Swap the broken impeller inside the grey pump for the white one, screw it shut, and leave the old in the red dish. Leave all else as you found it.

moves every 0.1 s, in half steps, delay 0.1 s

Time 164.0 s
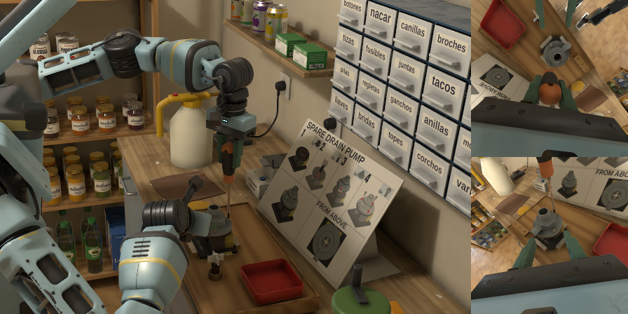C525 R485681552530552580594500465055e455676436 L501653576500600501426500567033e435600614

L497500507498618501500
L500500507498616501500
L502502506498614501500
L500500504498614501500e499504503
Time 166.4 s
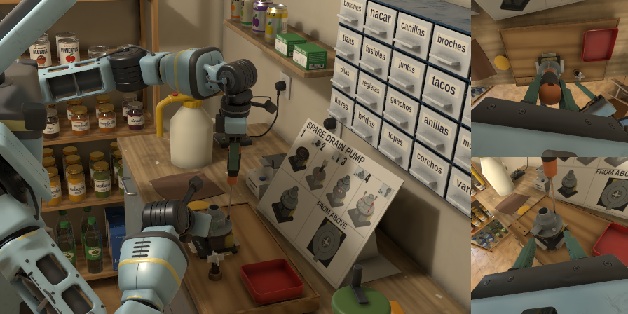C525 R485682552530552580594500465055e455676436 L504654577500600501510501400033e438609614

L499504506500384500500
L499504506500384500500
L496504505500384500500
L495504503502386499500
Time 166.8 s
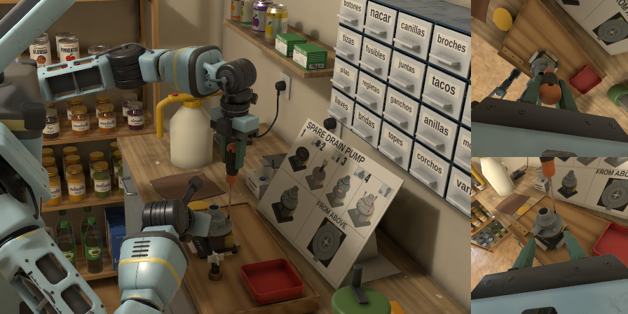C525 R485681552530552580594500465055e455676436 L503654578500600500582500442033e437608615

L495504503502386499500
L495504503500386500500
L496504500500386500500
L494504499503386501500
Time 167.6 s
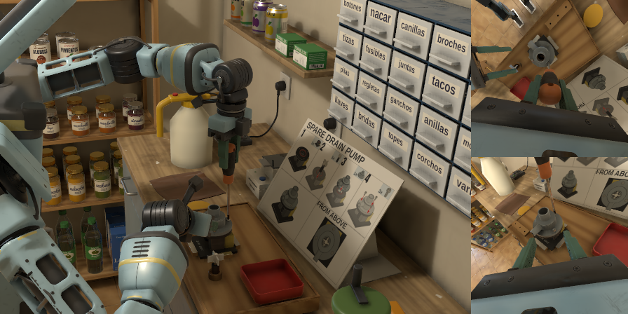C525 R485681552530552580594500465055e455676436 L501654578500600500547500588033e436605616

L500504496501384502500
L501504494501382502500
L500504493503380501500
L501504494503380501500
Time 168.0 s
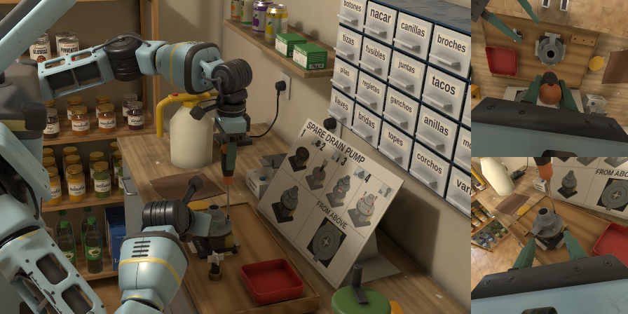C525 R485681552530552580594500465055e455676436 L501654577500600500473500596033e435602616

L504504495503380501500
L505504497501380502500
L505504497503380501500
L506504498503380501500e499486484
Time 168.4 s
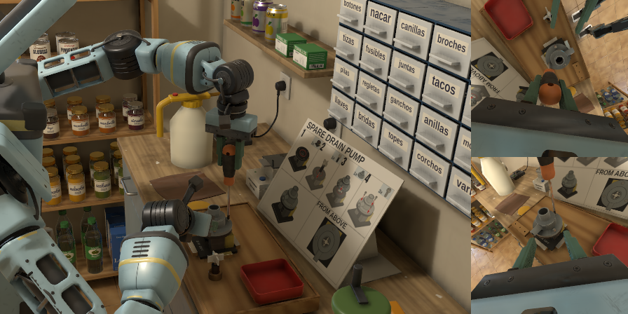C525 R485681552530552580594500465055e455676436 L502654575500600500404500528033e435600613

L504500500500402500500
L503494501500448500500
L500490500500508500500
L496492500500568500500
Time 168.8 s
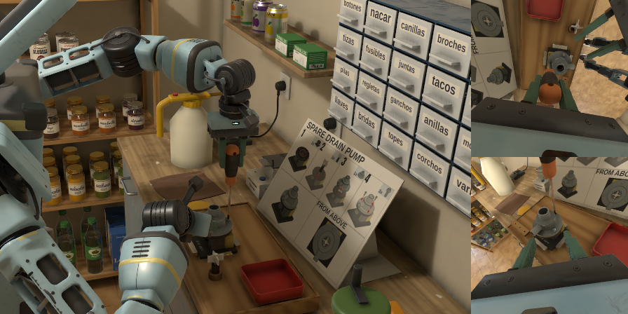C525 R485681552530552580594500465055e455676436 L503653575500600500403500475033e435598611

L494498502498604501500
L492502503498616501500
L493500504498618501500
L496500505500620500500
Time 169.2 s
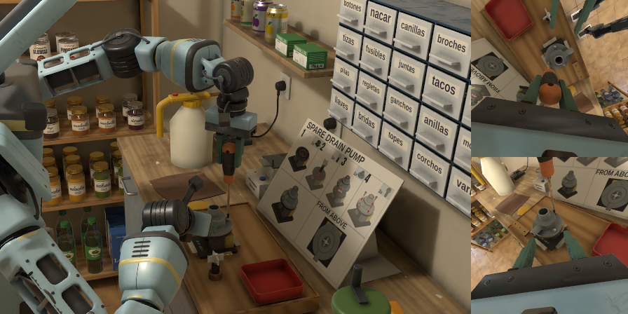C525 R485681552530552580594500465055e455676436 L501653575500600500413500549033e435599613

L497500507500618500500
L499500506497616499500
L500500507498618501500
L500502507498614501500
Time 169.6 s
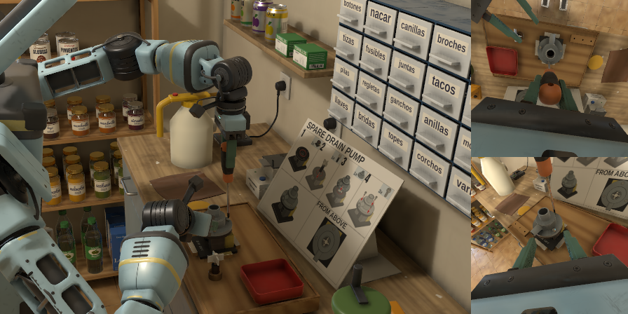C525 R485681552530552580594500465055e455676436 L501653577500600500484500599033e435602616

L503500505498612501500
L503500505498612501500e500504500
L504500502499612498500
L504500502499614498500
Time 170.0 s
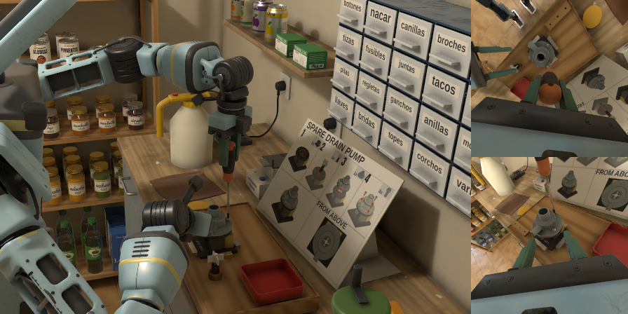C525 R485681552530552580594500465055e455676436 L501653578499600500564500577033e435604616

L504502502498614501500
L507500500498612501500
L507500500500612500500
L506500498500612500500
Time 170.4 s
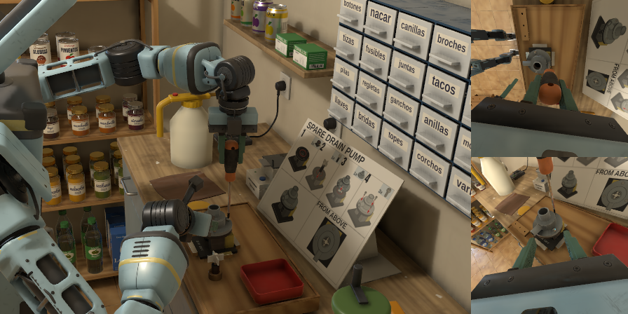C525 R485681552530552580594500465055e455676436 L502653578500600500599500512033e436606616

L505500497500614500500
L504500495498614501500
L504500495498612501500
L504500495500614500500
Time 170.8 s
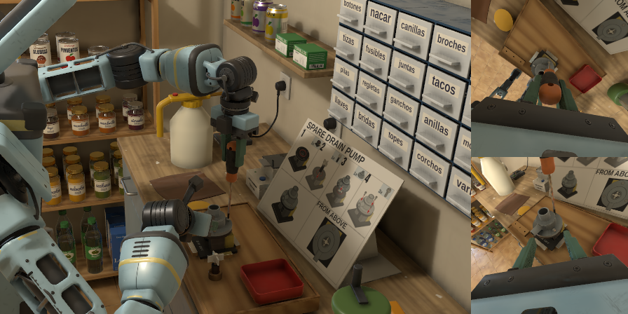C525 R485681552530552580594500465055e455676436 L503653578500600500574501433033e437608614

L501502494500612500500
L500506496498578501500
L499510498500530500500
L500508500500506500500
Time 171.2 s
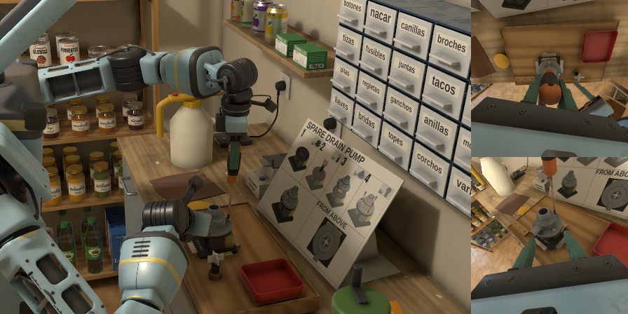C525 R485681552530552580594500465055e455676436 L504654577500600500506500400033e438609613

hold
hold
hold
L499506503500450500500
L499506506500400500500
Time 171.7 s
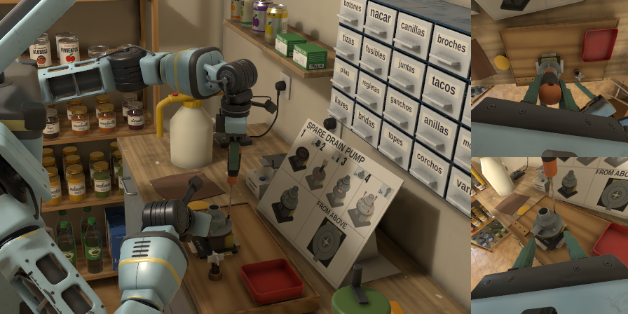C525 R485681552530552580594500465055e455676436 L504654577500600500505500400033e438610613

L499506506500384500500e497492507
L499506506500384500500
L496506505500386500500
L495506503502384499500
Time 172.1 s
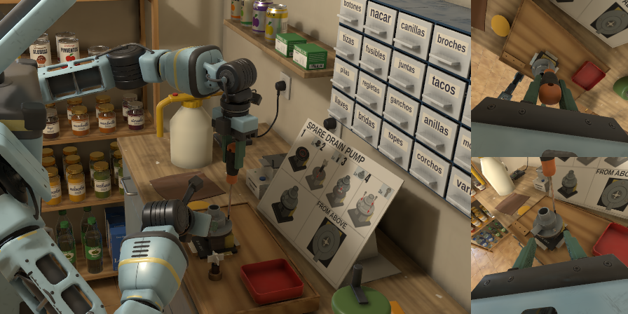C525 R485681552530552580594500465055e455676436 L503654578500600500567500426033e437608615

L494506502503384501500
L496506500500386500500
L496506500500386500500
L494506499500384500500
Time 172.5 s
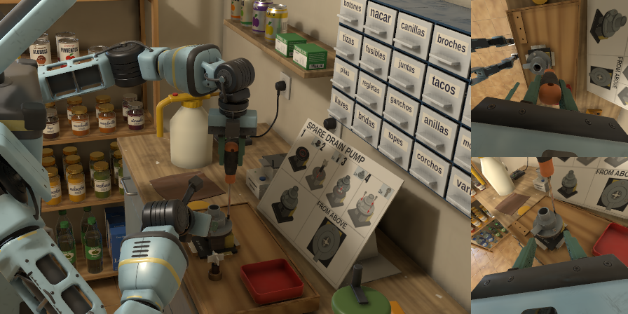C525 R485681552530552580594500465055e455676436 L502654578500600500599500512033e436607616

L493506497502384499500
L495506496503384501500
L497506495501384502500
L497506495500386500500e498486497
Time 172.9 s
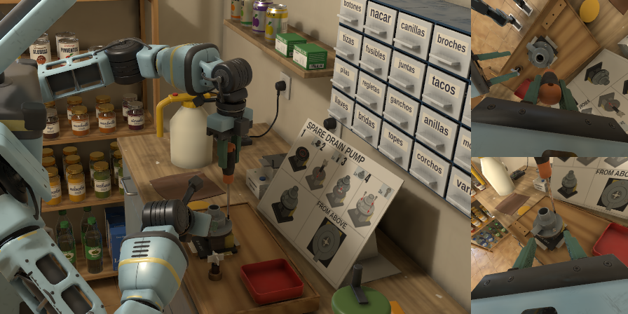C525 R485681552530552580594500465055e455676436 L501654578500600500564500577033e436605617

L498506494502384499500
L500506493503382501500
L503506493501380502500
L504506495501380502500
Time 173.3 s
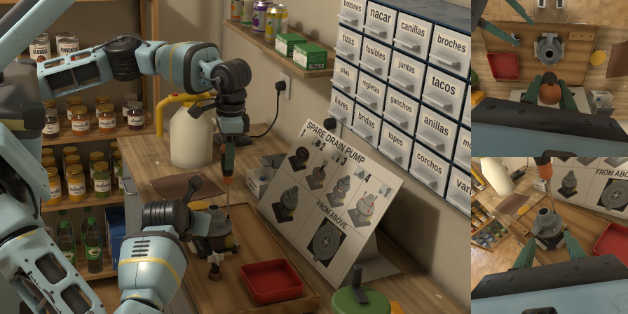C525 R485681552530552580594500465055e455676436 L501654576500600500472500596033e435602615

L504506495500380500500
L504506495502380499500
L505506497503380501500
L506506498501380502500
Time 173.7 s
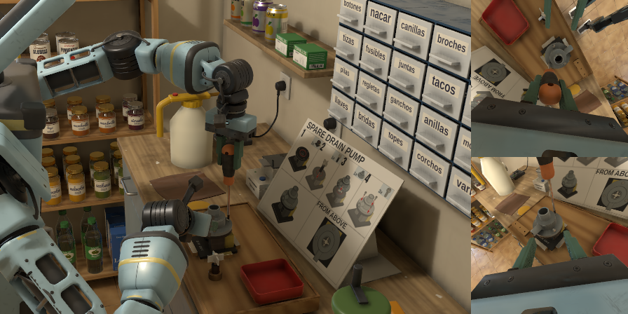C525 R485681552530552580594500465055e455676436 L501654575500600500408500539033e435600613

L506502498501402502500
L503496501500448500500
L498492501500506500500
L496492500498568501500
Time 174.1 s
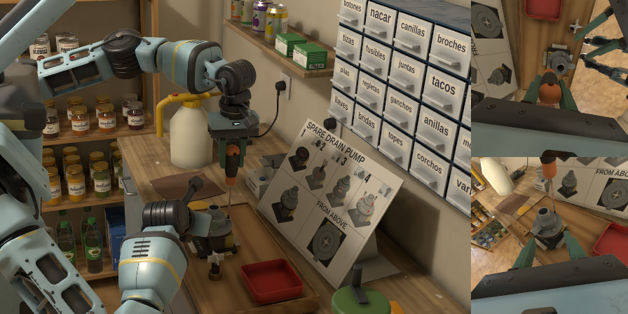C525 R485681552530552580594500465055e455676436 L503654575500600501403500475033e435599611

L494498502498604501500
L494502502498616501500
L495500503499618498500
L496500505499618498500
